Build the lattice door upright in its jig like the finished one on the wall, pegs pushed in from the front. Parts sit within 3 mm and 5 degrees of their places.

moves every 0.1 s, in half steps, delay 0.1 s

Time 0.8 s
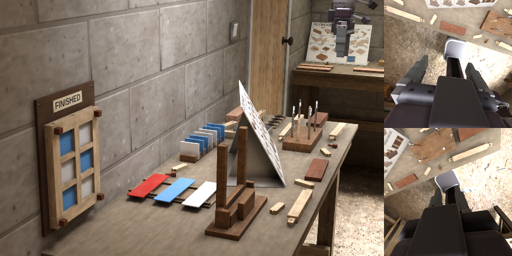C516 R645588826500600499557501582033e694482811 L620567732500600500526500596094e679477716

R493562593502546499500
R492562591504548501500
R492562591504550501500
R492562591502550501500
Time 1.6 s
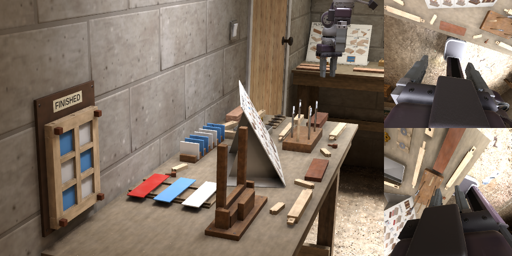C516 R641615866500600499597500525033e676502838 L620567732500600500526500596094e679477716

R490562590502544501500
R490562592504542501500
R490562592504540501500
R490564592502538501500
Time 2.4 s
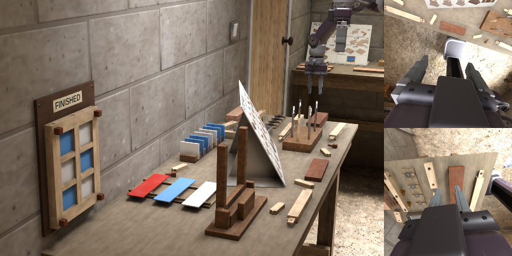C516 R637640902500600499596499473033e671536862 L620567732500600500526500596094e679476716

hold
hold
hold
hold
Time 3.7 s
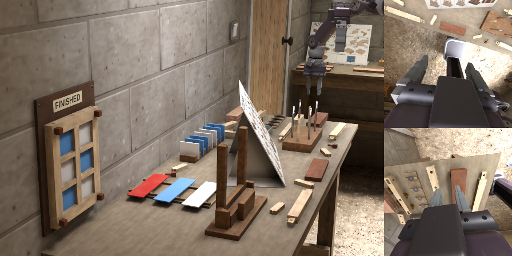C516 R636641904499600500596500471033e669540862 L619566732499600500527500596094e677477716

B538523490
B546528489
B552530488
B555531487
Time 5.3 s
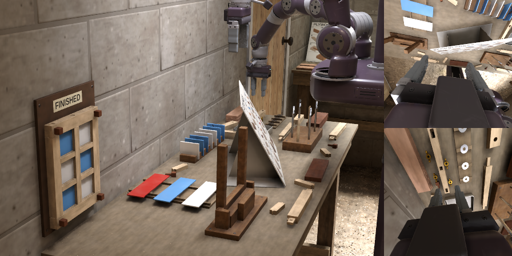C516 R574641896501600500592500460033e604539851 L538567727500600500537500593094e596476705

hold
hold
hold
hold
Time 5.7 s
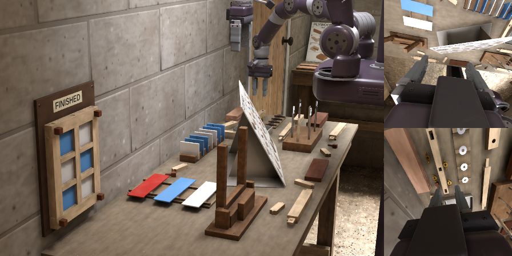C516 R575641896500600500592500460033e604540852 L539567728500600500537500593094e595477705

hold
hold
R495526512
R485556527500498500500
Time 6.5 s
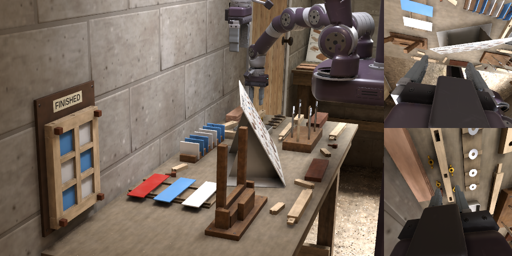C516 R572653901501600499592499461033e603556853 L538567728500600500537500593094e595477705

hold
hold
R500510500 L499500498
R499524502
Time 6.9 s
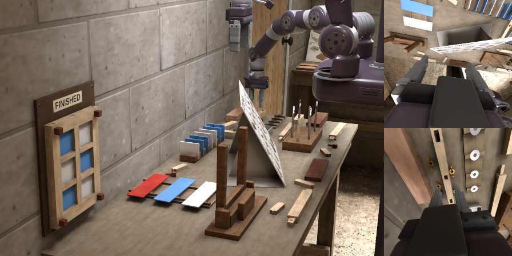C516 R573654901500600500592500461033e604557854 L539567727500600500537500593094e595476705

R501530502
R501526502
R502514499
hold
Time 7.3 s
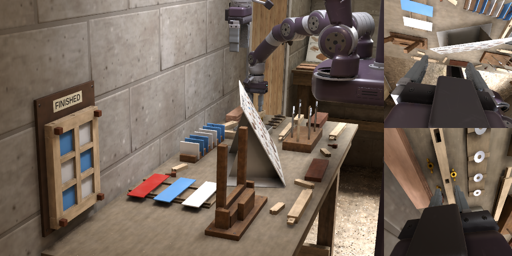C516 R572660902500600500592500461033e604565853 L539567728500600500537500593094e595477705

hold
hold
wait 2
R503496495
hold
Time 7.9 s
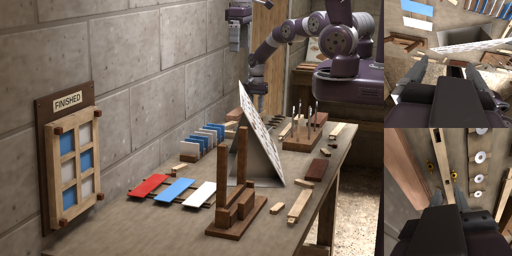C516 R572661902500600500592500461033e604566853 L539567728500600500537500593094e595477705

hold
hold
R500500500
R500506500
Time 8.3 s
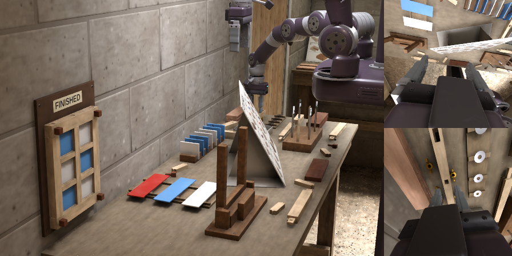C516 R572661902500600500592500461033e604565853 L539567728500600500537500593094e595477705

R501512498
R501514496
R499514498
R501516498
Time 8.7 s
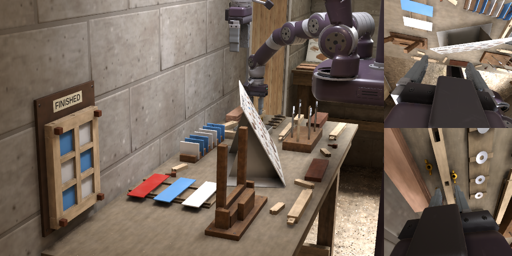C516 R572663902500600500592500461033e604569853 L539567728500600500537500593094e595477705

R501516498
R501514498
R501510498
R501502498
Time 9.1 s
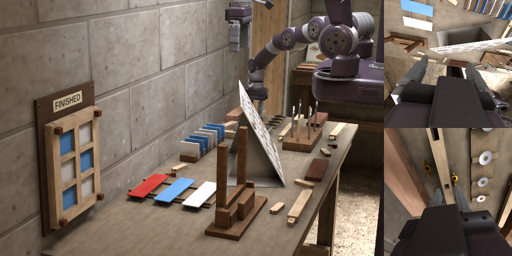C516 R572667902500600500592500461033e605574852 L539567728500600500537500593094e595477705

hold
R501496498501500502481
hold
hold
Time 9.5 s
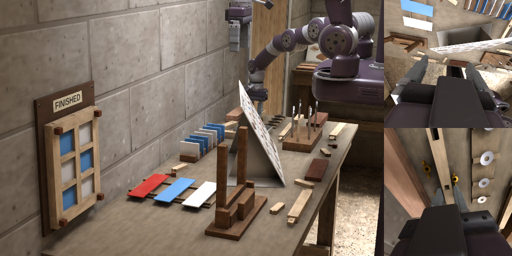C516 R572668902500600500592500461021e605575852 L539567728500600500537500593094e595477705

hold
R501496498500500500492
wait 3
R500468494500498500500 L499510465500488500500
R500438485500494500500 L495524431500476500500
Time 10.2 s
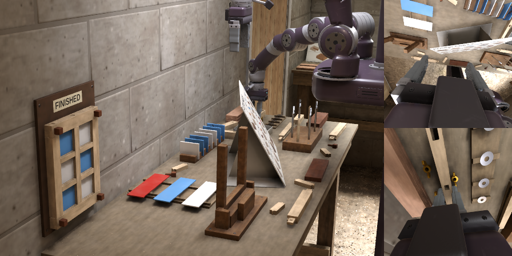C516 R572668902500600500592500461021e605575852 L539567727500600500537500593094e595477705

R497414459502486499500 L492530403500472500500
R497406430500478500500 L490528387500472500500
R496406412498474499500 L487522379500474500500
R497412405498470499500 L488518375498478501500
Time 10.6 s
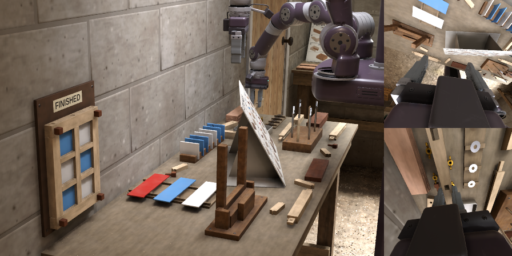C516 R572650892499600501596501473021e602549851 L536573707500600501517499599094e593477701

R496418404498466499500 L487514377498480501500
R494422404498462499500 L486510381498482501500
R494424402498460499500 L487508394498484501500
R496426402498458499500 L491506415496486501500
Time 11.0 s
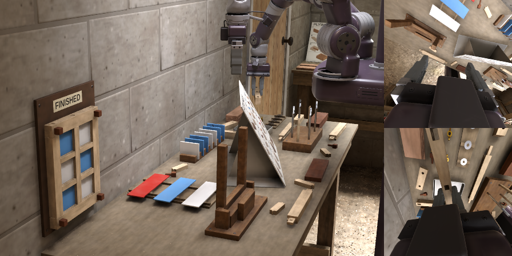C516 R570634872500600501600500498021e600525841 L533576682500600501503499600094e588478695

R496428404498456501500 L496502449496490501500
R497428405498454501500
R497428405498452499500 L501498498
R495432408498452499500
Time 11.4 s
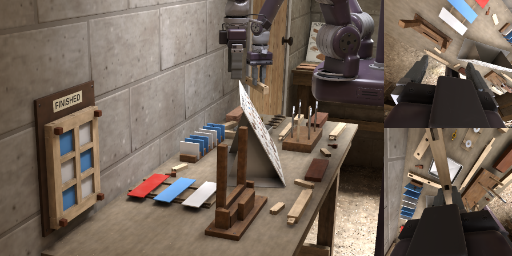C516 R569619851499600501595500530021e601508826 L531577673500600500497500600094e585480691

R495434408498450499500
R495434406498448499500
R495436406498448499500
R497440405498446501500
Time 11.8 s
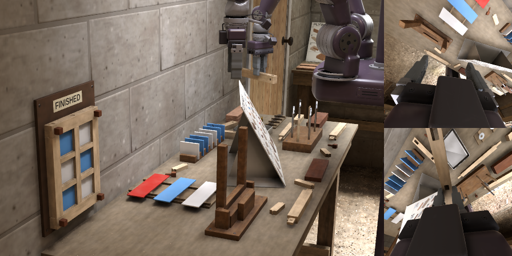C516 R567605831500600501578500563021e605496811 L531577673500600500497500600094e585480691

R494444404498444501500
R494450402498440499500
R494456402498440499500
R494462402498440501500
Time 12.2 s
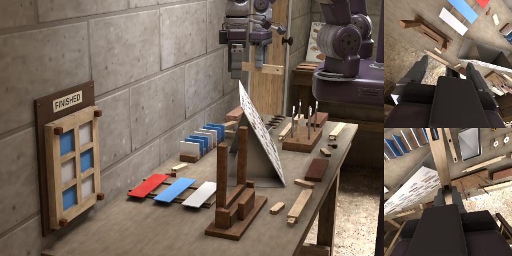C516 R566594811500600501546499589021e611488798 L531577673500600500497500600094e585480691

R494468402498442501500
R493474400498440499500
R493480398498440499500
R493484398498440501500
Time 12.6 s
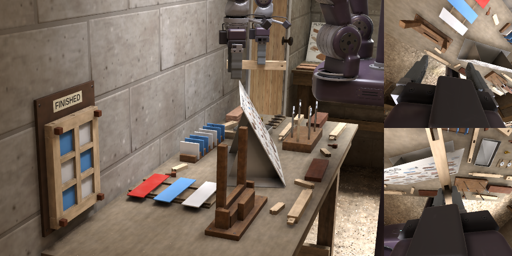C516 R564588790501600501504499600021e615485789 L531577673500600500497500600094e585480691

R492490396498440501500
R493496392498440501500
R491502392498442501500
R491506391498444501500
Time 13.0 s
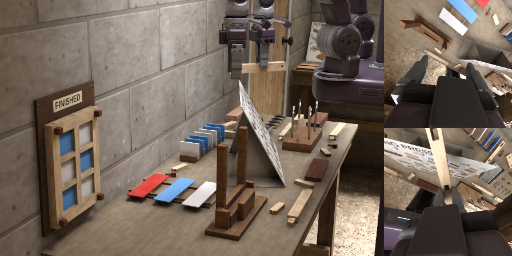C516 R562587767500600502462499592021e614485780 L531577673500600500497500600094e585480691

R490512389498446499500
R492518388498448499500
R491522386496450501500
R490524389496454501500
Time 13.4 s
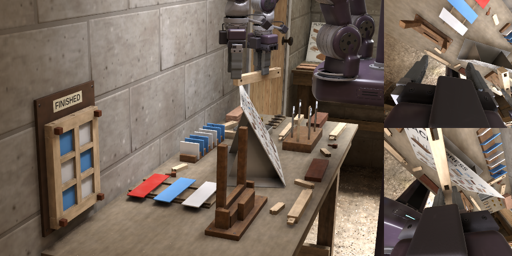C516 R559590744501600502429499571021e608490769 L531577673500600500497500600094e585480691

R490524389498456501500
R490524389498460501500
R494522402498468501500
R494518419496474501500
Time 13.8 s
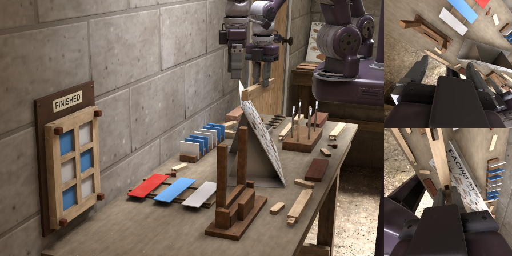C516 R556595720501600502411500546021e602498756 L531577673500600500497500600094e585480691

R497510453
R502502483498494501500
hold
hold
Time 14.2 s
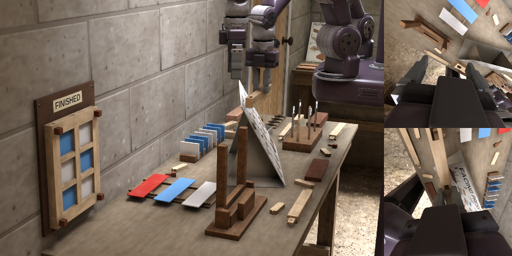C516 R556597712500600501407500538021e600504749 L531577673500600500497500600094e585480691

hold
hold
R502498501
R503498503 L504496501
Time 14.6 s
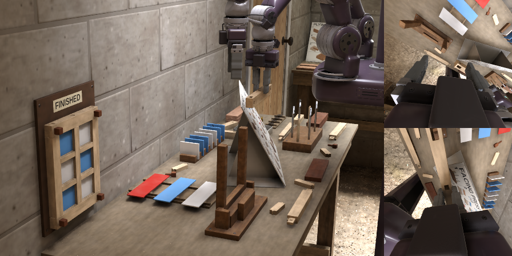C516 R556597712501600501407500538021e600504749 L531577673500600500497500600094e585480691

hold
hold
hold
hold
B499503500
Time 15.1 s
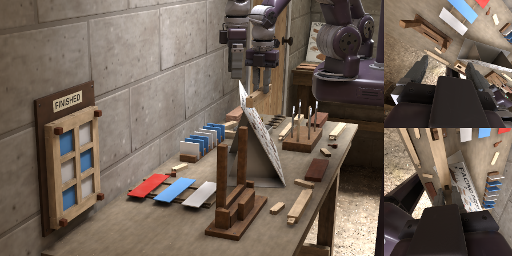C516 R556597712500600501407500538021e600504749 L532577673500600500497500600094e585480691

B498511500
B495523501
R500500494 B492534501
B490544501
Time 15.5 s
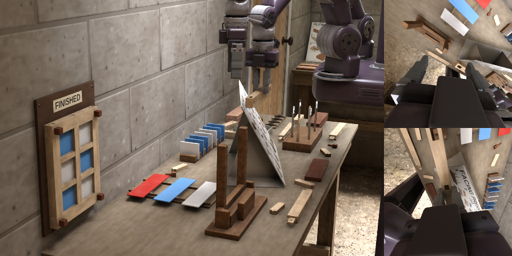C516 R555597709500600500407500538021e600504744 L531576670500600499497501600094e584480686

B488551502
B487556502
B487558502
L503498503 B488556502
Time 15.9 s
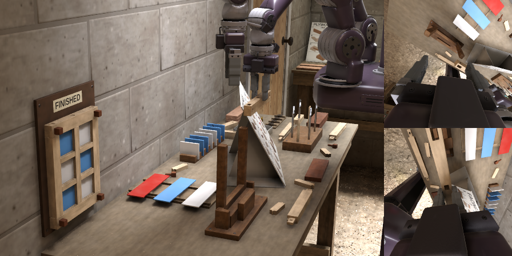C516 R552597686501600501407500537021e596504723 L528577646500600500496500600094e581480665

B488553502
B489546501
B492536501
B494526501
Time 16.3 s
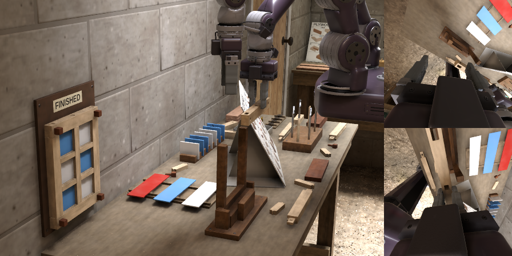C516 R548597662501600501407500537021e592504700 L524577622500600500496500600094e578479642

B497514500
hold
R502498508
hold
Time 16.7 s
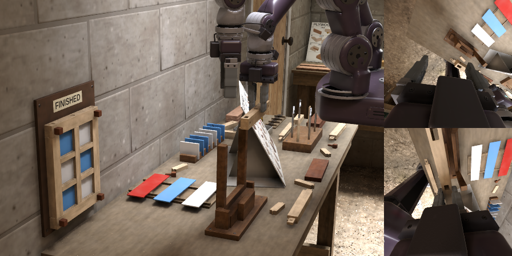C516 R547597655500600501407500537021e591503693 L523577615500600500496500600094e577479635

hold
hold
hold
hold
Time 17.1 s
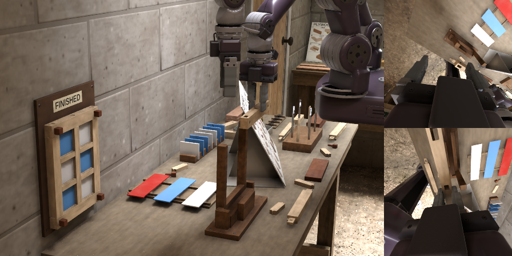C516 R547597655501600501407500537021e591504693 L523577616500600500496500600094e576480635

hold
hold
hold
R504530493
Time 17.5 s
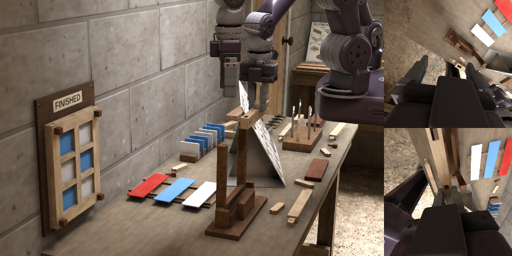C516 R547597655500600501407500537021e591504693 L523577616500600500496500600094e577480635

R508566485500498500500
R509590481
R509600479499496502500
R511610478
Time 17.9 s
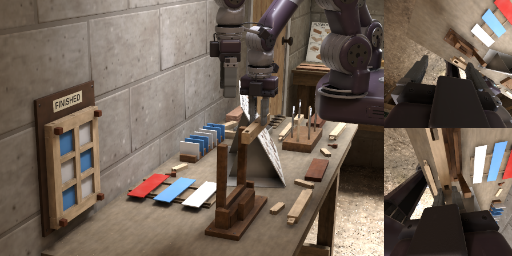C516 R548609653501600501407500536021e588510689 L523577616500600500496500600094e577480635

R509612479
R502612483
R492602486
R479580498499504502500
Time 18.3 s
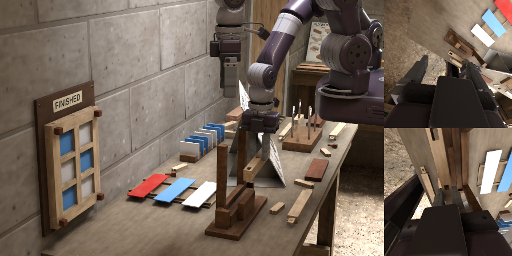C516 R548633648501600501406500535021e583527681 L523577616500600500496500600094e577480635

R465554510499506502500
R461532515
R465518516
R480508510
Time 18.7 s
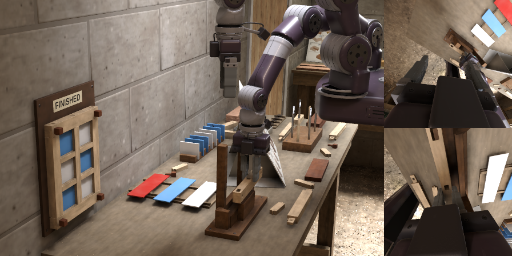C516 R541646649500600501407500537021e578541681 L523577616500600500496500600094e577479635

hold
hold
hold
hold
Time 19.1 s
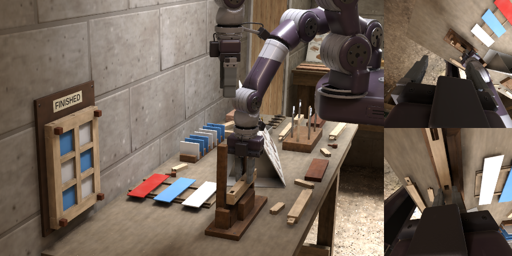C516 R539648650500600501407499537021e577543682 L523577616500600500496500600094e577480635

hold
R496498495495500504500
R493500489491500507500
R496504493493500504500
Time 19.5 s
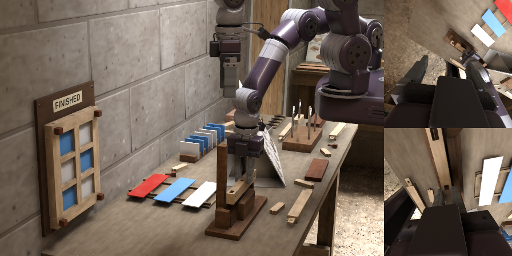C516 R538648649498600499407499537021e577543682 L523577616500600500496500600094e577480635

R499510498
R502514501
R502512501
R504508505
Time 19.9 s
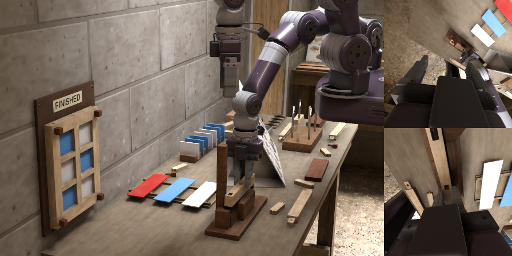C516 R537650648497600497407499537021e577544682 L523577616500600500496500600094e577480635

R503506510
R505508509
R503510503504500499500
R502512501508500498500
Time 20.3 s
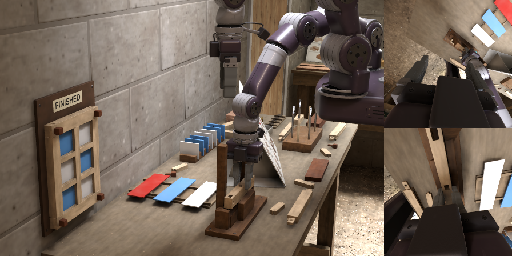C516 R537652649497600497407499537021e576545682 L523577616500600500496500600094e577480635

R502512499508502498500
R502512499
R502510501500500500500
R502506501
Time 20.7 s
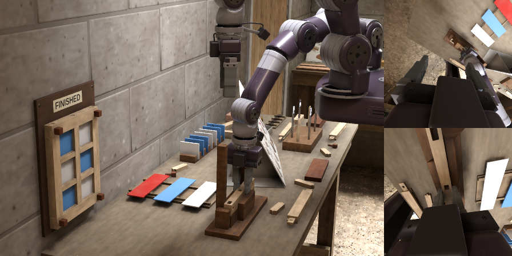C516 R537655649498600501407498537021e576550681 L523577616500600500496500600094e577480635

hold
hold
R502500501500500500519
hold
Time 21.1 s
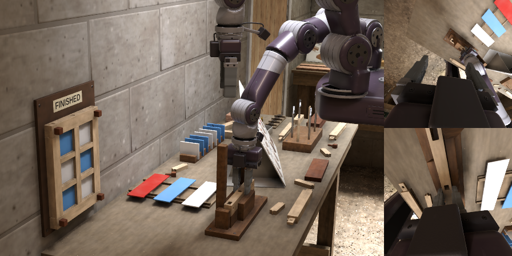C516 R537656649499600501407499537022e576551681 L523577616500600500496500600094e577480635

hold
hold
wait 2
R502474499 L502498501500500500462
R502446499500500500516
